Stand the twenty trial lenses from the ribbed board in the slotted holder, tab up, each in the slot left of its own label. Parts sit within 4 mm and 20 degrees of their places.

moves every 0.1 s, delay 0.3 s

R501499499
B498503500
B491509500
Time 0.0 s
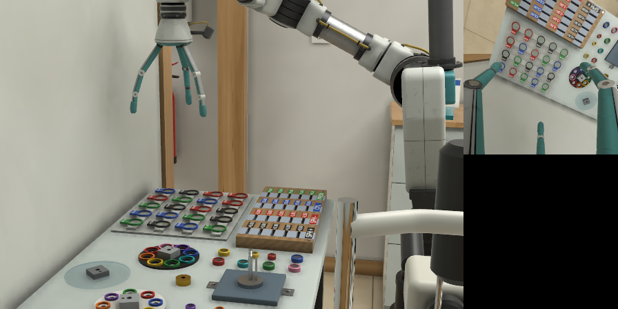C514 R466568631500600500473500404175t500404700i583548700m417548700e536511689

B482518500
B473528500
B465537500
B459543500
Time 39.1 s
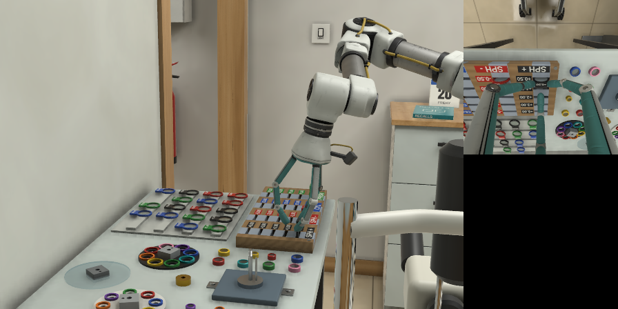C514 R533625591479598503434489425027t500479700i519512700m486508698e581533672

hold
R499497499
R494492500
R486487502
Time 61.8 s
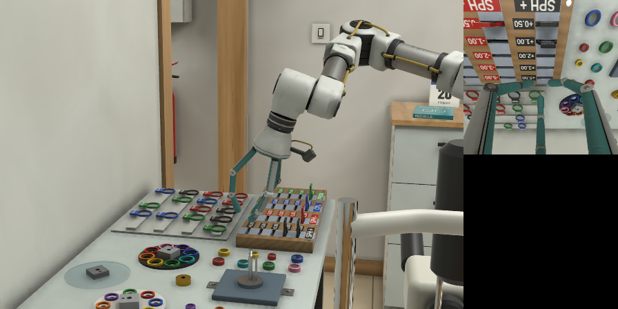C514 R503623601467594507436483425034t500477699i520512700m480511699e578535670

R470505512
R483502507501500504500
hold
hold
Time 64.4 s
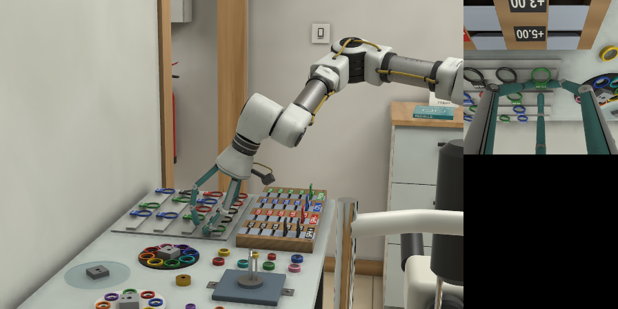C514 R483633609457590509438478425023t500481699i516511699m486508698e575545667

R511480525502500510500
R516486542502500510500
R518491554502500510500
R520494562502500509500e550509547
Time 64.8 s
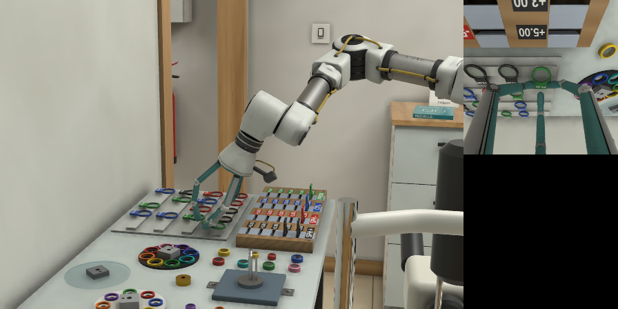C514 R484629611452587510439475425021t500481699i515511700m488507698e578542672

R521497565502500508500e554508545
R521498566502500508500i497494498e557509542
R521498566502500507500
R521499565502500507500
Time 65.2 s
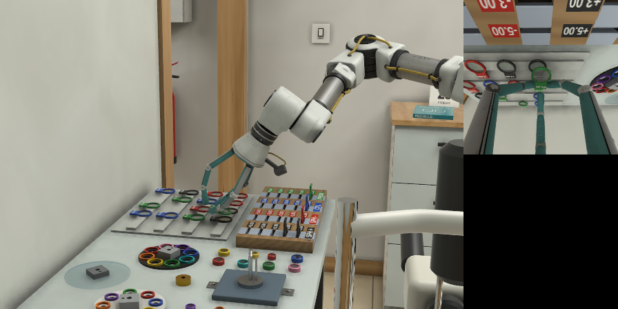C514 R488626628443581512442470424021t500481699i515511700m488507698e593544686

R520499563502500507500
R519500555502500506500
R518501545502500506500e545513518
R521506528502500507500e537513513
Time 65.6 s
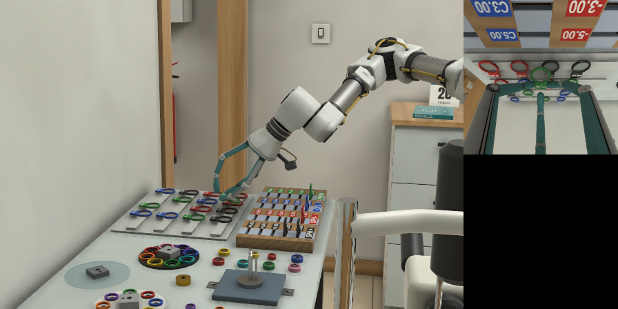C514 R494625650436576513445467423021t500481699i516510699m488507698e611548698

R523511513502500507500
R522513502
R517511498501500503500
R513504496
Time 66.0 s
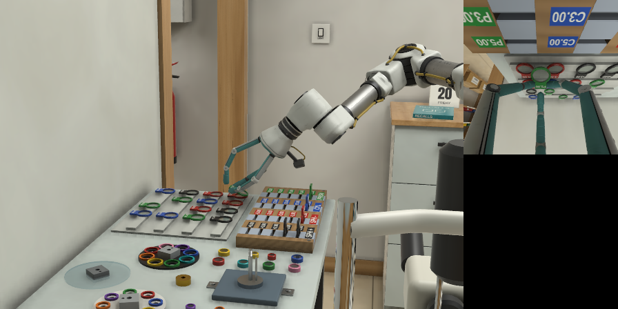C514 R500626664431571515447465423022t500481699i516510699m488507698e625552703

R510498497
R508491497499500497500
R507487497499500494500
R507485497497500487500
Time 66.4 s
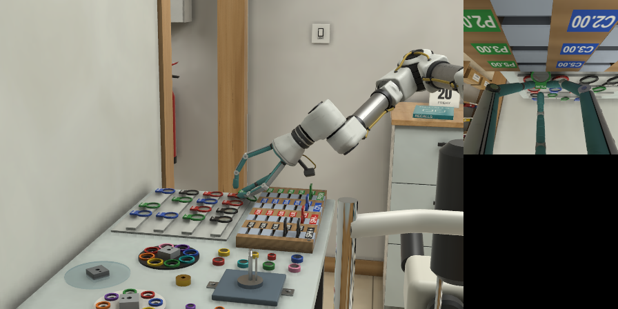C514 R505629664428568515449464422022t500481699i516510699m488507698e629555704

R509483496496500481500
R510482496495500476500
R511482496495500474500
R512484496494500474500
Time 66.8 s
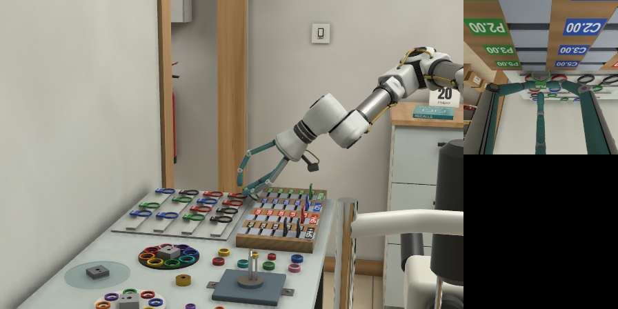C514 R508626664434574514446466423021t500481699i516510699m488507698e628550704

R514486495494500474500e477468487
R516488494494500474500
R519489493495500475500
R529491493496500482500
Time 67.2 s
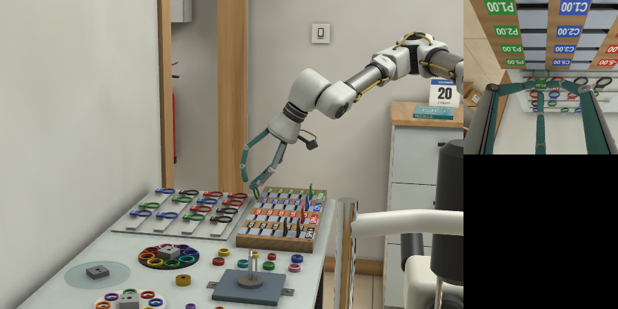C514 R512622663457590509438478424021t500481699i516510699m488507698e622540701

R540492493
R551493494e537502513
R555493495
R547495495
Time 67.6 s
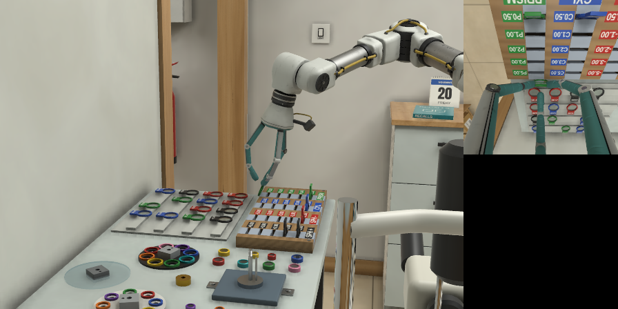C514 R521620661480598504434490425021t500481699i516510699m488507698e619534698

R535497496
R520498497
hold
hold
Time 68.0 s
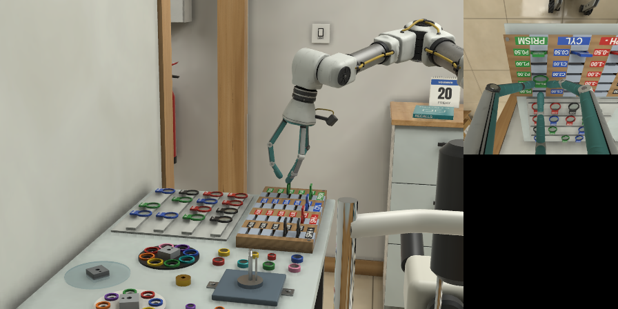C514 R537618660481598504434490425021t500481699i516510699m488507698e631536703

hold
hold
hold
R501500499500499498500
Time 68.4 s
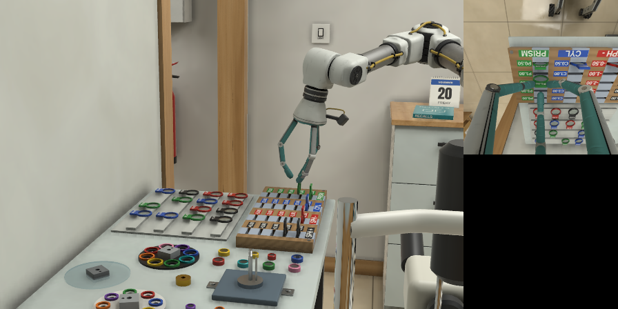C514 R540618660481598504434490425021t500481699i516510699m488507698e633536703

R501502499499498496500
R501503499499498496500
R500504499
R501504499
R501505499
R501506499
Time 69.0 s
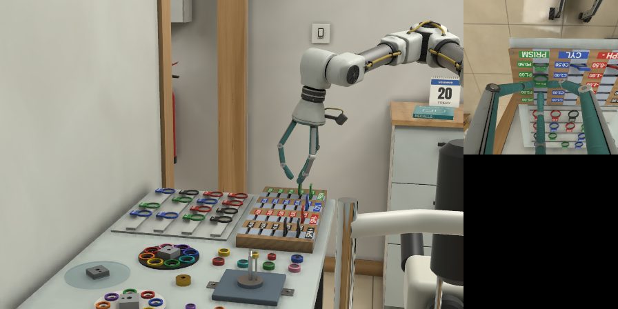C514 R541619660485599503435492424021t500481699i516510699m488507698e631536703

R500507499
R501507499
R501506499
R501506499
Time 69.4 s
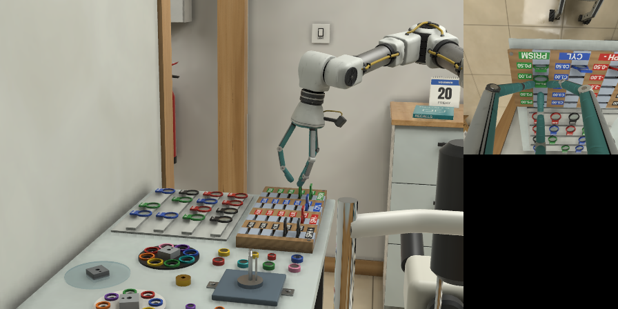C514 R541621660485599502435492424021t500481699i516510699m488507698e631537703

R501505499
hold
hold
R500499498
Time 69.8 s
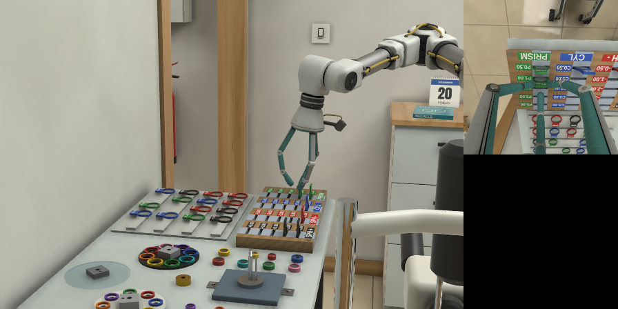C514 R541624660485599503435492424021t500481699i516510699m488507698e630538703

hold
hold
hold
Ri498495499
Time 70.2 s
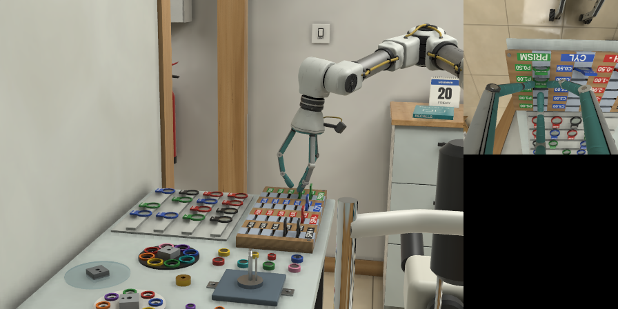C514 R541625660485599503435492424021t500481699i516510699m488507698e630538703

Rt500501500i499498500
Rt500499500i501500500
Ri501501500m499501500
Rt500498500i502501500m498501500
Rt500497500i502501500m497502500
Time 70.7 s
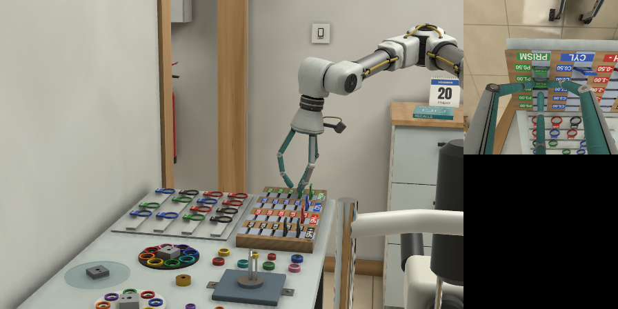C514 R540624660485599503435492424023t500480699i517510700m488507698e630538703

R501499499i502501500m497502500
Rt500499500m495503501
R500498499i501500500
R496494500m496502501
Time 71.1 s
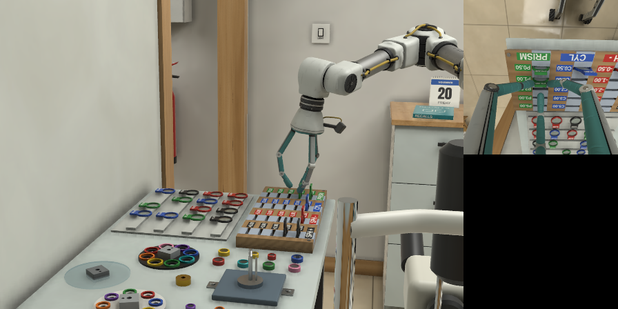C514 R540625660485599502435492424029t500477699i519512700m485508698e630538703

R490488501
R482485503500500501500
R474486505501500502500e485491494
R463492508501500504500e481492493
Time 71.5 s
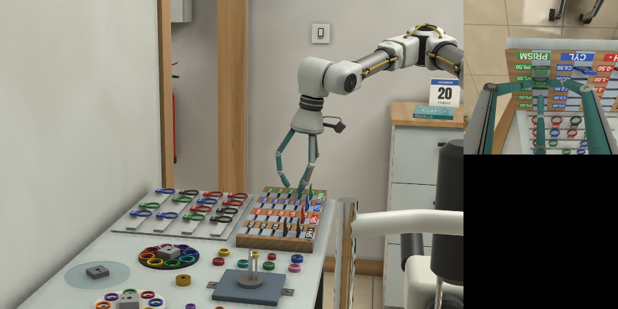C514 R539623660485599502435492424033t500477699i520512700m480511699e629537703

R454498511502501507500
R446504513502501509500
R442506514502501510500
R440506515502501510500e472506491
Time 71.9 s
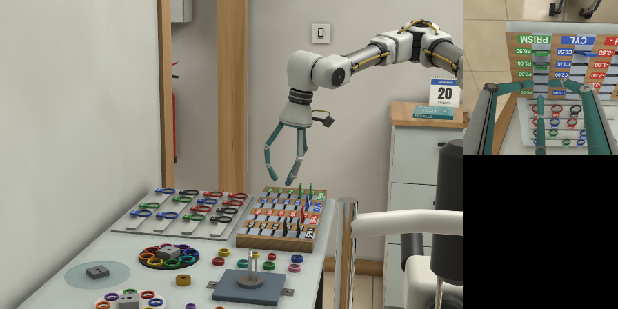C514 R529620663482598503435490424033t500477699i520512700m480511699e623535700

R440507515503501511500e469507489
R440507515503501511500e471507489
R441507515503501511500e469509488
R444506514503500510500e472511487
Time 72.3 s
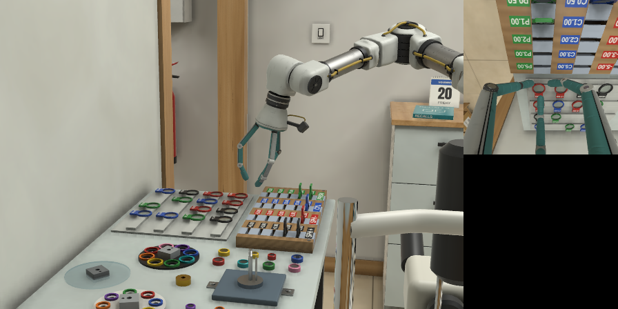C514 R509623668472596505436485425033t500477699i520512700m480511699e614536697

R450506512502500509500e474511488
R461503509502500508500
R473502506501501506500
R484500503
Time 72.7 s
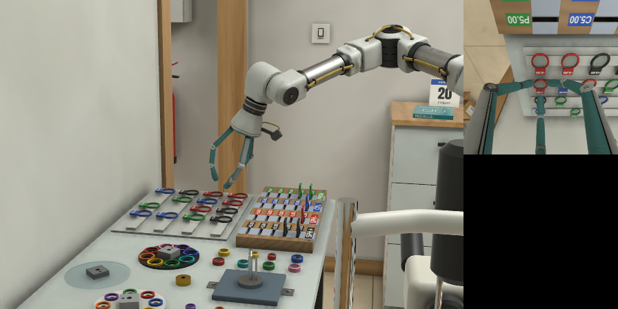C514 R489625673462592508437481425033t500477699i520512700m480511699e604538692

hold
hold
hold
hold
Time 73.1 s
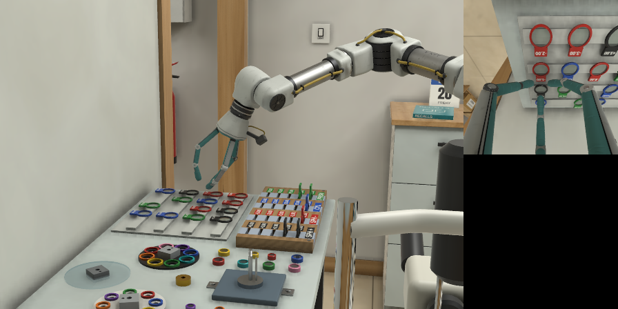C514 R482626675458590509438478425033t500477699i520512700m480511699e600540690

R500504499
R499509499
R497514499
R497516499501499501500
R498515499
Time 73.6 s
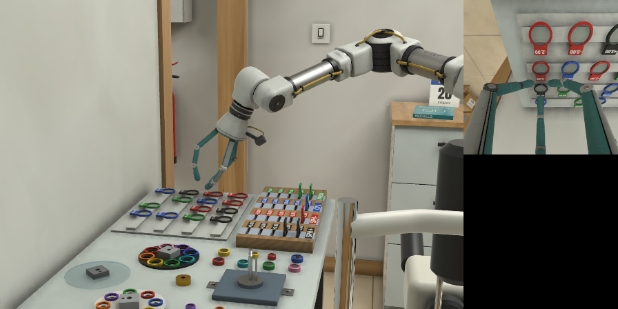C514 R481627675458590509438478425033t500477699i520512700m480511699e600541690

R500511499
R500506499
hold
hold
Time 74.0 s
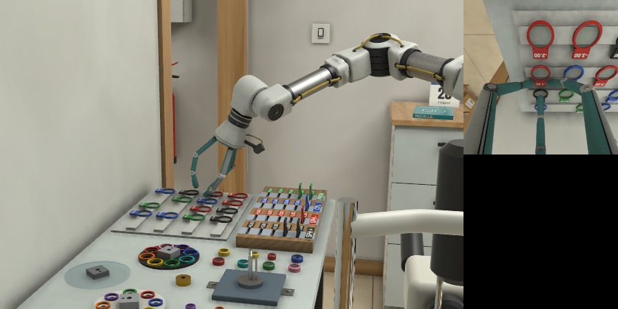C514 R480632675457590509438478424033t500477699i520512700m480511699e598544690

R501500499t500502500i498498500m502499500
Rt500504500i496497500m504498500
Rt500504500i496497500
Rt500500501i499499500m501500500
Rt500503499i495496498m504498499
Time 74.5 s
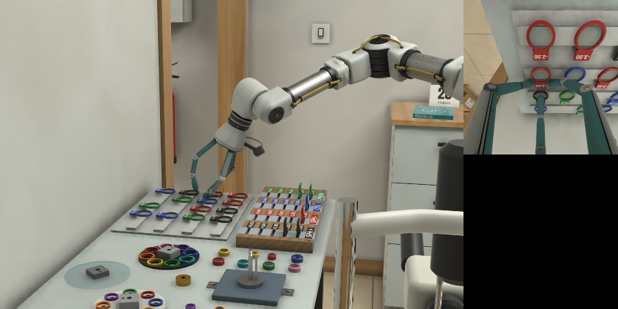C514 R480633675457590509438478424030t500478699i518511700m481511699e598544690

hold
R501498499t500505499i494496498m504497499
R502492497500500502500t500504499
R503485495501500505500i496495498
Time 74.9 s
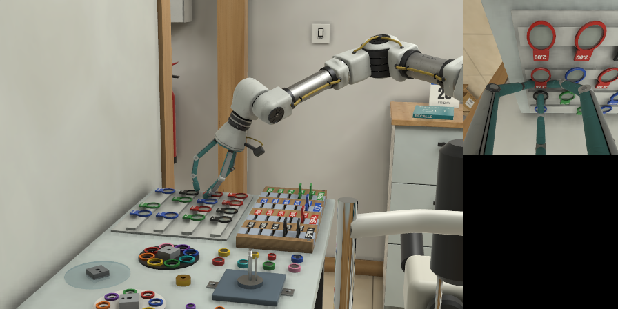C514 R480633675457590509438478424024t500480699i516510699m485509699e598544690

R505480486502500508500i497494499e513494507
R509480474503500510500
R512484458503500511500
R515489445502500512500
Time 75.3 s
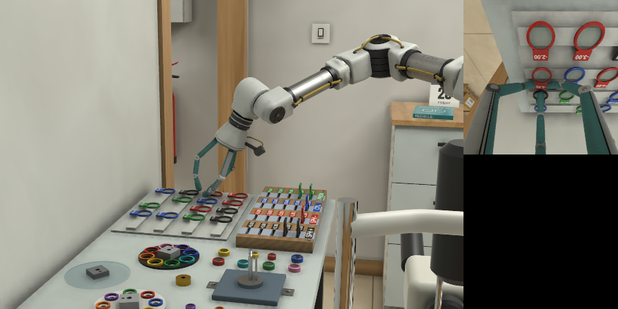C514 R480631674454588510439477424021t500481699i515511699m488507698e601543692

R517493436502500511500
R517496433502500510500
R517497432502500510500e486510493
R517499433502500509500
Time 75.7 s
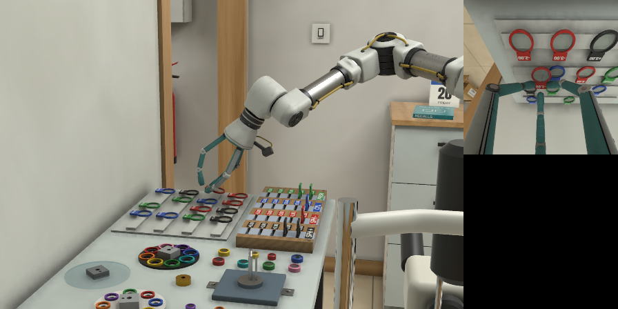C514 R483626662444582512442472424021t500481699i515510700m488507698e603544693

R516499440501500509500
R517501449501500508500
R520506463501500508500
R523511476502500507500
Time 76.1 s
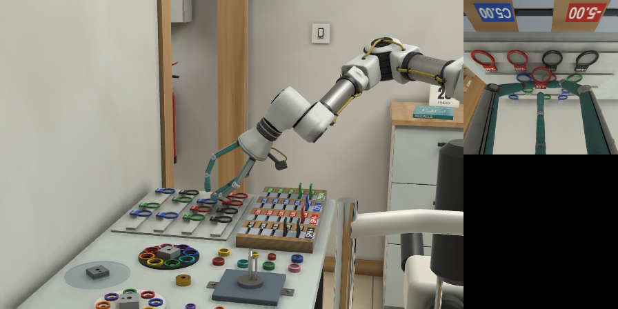C514 R488625641436575514445468423021t500481699i515510700m488507698e598547691

R521513486501499505500
R517512492
R513504496
R510497497e505498503
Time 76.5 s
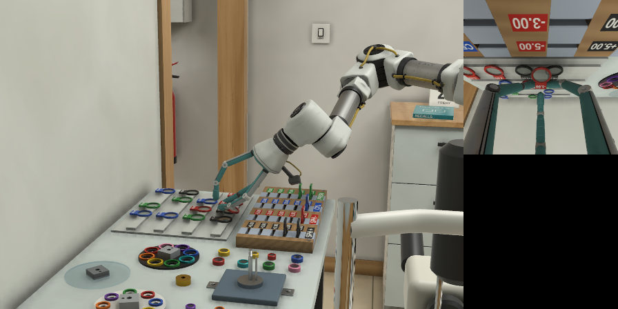C514 R494627629430569516448464423021t500481699i515510700m488507698e596553690

R508491498500500498500i497493498
R508488497499500494500
R508486497498500487500
R509483497496500481500
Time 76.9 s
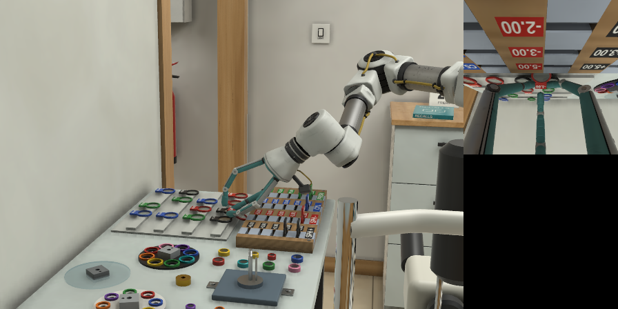C514 R498629628428568515449463422021t500481699i516510700m488507698e598553691

R510482496495500476500
R511482496494500474500
R512484496494500474500
R514486495494500474500
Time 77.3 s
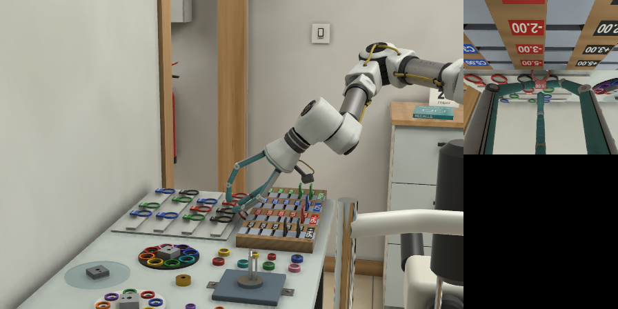C514 R501625628439578513444469423022t500481699i516509699m488506698e597545690

R516488495494500474500
R518489493495500475500e488481485
R522491490496500482500i495495498e494483490
R528493485e501488497
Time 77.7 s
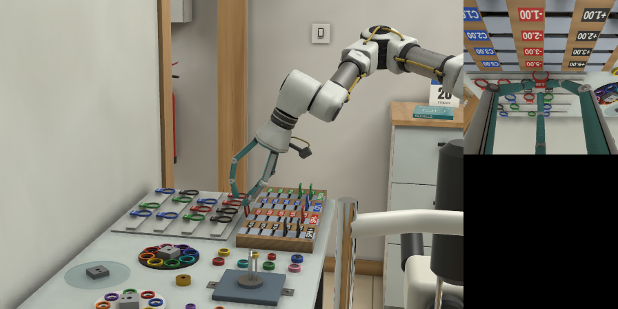C514 R507622627463593508437481425022t500481699i517509699m488506698e595536686

R535494481
R541495478
R540496478
R536496480
